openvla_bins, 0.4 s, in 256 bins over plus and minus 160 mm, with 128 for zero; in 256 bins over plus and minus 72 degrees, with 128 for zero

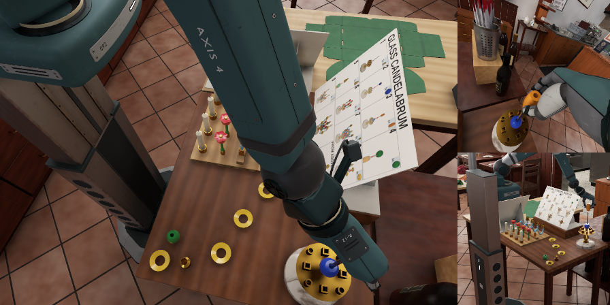R 210 166 446, 32 36 87, 49 73 -48, 23, tips 15 27 124, 21 65 125, 4 65 126. Base. Camera 799, -5 -52 -86

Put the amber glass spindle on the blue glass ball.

128 133 134 129 128 129 22 128 128 128 128 128 128 128 128 128 128 128 128
